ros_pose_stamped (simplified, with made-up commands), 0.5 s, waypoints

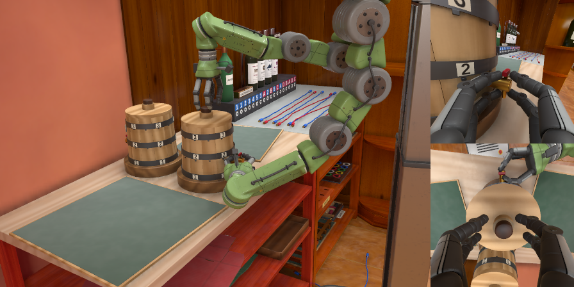R 556 73 286, 1 0 -100, 14 99 1, 44, tips 19 -30 147, 18 30 147, -18 46 147, -18 -47 147. L 451 100 89, 24 -97 -3, -97 -25 8, 11, tips 18 20 147, 18 -7 146, -18 -8 145, -18 17 147. Base. Camera 89 1394 643, 31 -89 -34, -95 -31 -5
right_pose: {position: {x: 0.5562, y: 0.0732, z: 0.2860}, orientation: {x: 0.069, y: 0.998, z: 0.003, w: 0.006}}
right_gripper: {position: 0.0445}
right_thumb: {thumb_x: 0.0189, thumb_y: -0.0304, thumb_z: 0.1469}
right_index: {index_x: 0.0184, index_y: 0.0301, index_z: 0.1468}
right_middle: {middle_x: -0.0184, middle_y: 0.0458, middle_z: 0.1474}
right_ring: {ring_x: -0.0184, ring_y: -0.0475, ring_z: 0.1473}
left_pose: {position: {x: 0.4511, y: 0.0996, z: 0.0892}, orientation: {x: 0.584, y: -0.419, z: 0.531, w: 0.448}}
left_gripper: {position: 0.0110}
left_thumb: {thumb_x: 0.0182, thumb_y: 0.0197, thumb_z: 0.1473}
left_index: {index_x: 0.0184, index_y: -0.0074, index_z: 0.1456}
left_middle: {middle_x: -0.0184, middle_y: -0.0085, middle_z: 0.1454}
left_ring: {ring_x: -0.0184, ring_y: 0.0175, ring_z: 0.1473}
base: {forward: 0.0000, left: 0.0000, turn_left: 0.000}

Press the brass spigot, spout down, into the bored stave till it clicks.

right_pose: {position: {x: 0.5337, y: 0.0712, z: 0.3283}, orientation: {x: 0.069, y: 0.998, z: 0.003, w: 0.006}}
right_gripper: {position: 0.0453}
right_thumb: {thumb_x: 0.0189, thumb_y: -0.0307, thumb_z: 0.1469}
right_index: {index_x: 0.0184, index_y: 0.0307, index_z: 0.1468}
right_middle: {middle_x: -0.0184, middle_y: 0.0308, middle_z: 0.1474}
right_ring: {ring_x: -0.0184, ring_y: -0.0305, ring_z: 0.1473}
left_pose: {position: {x: 0.4282, y: 0.1391, z: 0.1111}, orientation: {x: 0.583, y: -0.419, z: 0.532, w: 0.448}}
left_gripper: {position: 0.0205}
left_thumb: {thumb_x: 0.0182, thumb_y: 0.0181, thumb_z: 0.1468}
left_index: {index_x: 0.0184, index_y: -0.0185, index_z: 0.1469}
left_middle: {middle_x: -0.0184, middle_y: -0.0175, middle_z: 0.1464}
left_ring: {ring_x: -0.0184, ring_y: 0.0185, ring_z: 0.1473}
base: {forward: -0.0003, left: -0.0001, turn_left: 0.000}
